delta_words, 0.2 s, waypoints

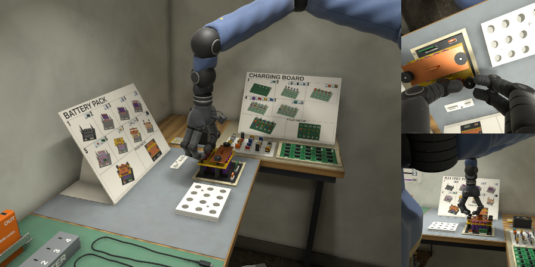R 12 434 953, 1 100 4, -65 3 -76, 19, tips 0 -21 158, 15 20 160, -15 21 160. Base. Camera 1320, 0 35 94, 100 -1 0

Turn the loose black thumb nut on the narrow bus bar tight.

R left 1 up 1 near 1 ccw 25 tipright 1 open 1t500500500i500500500m500500500 B500500500
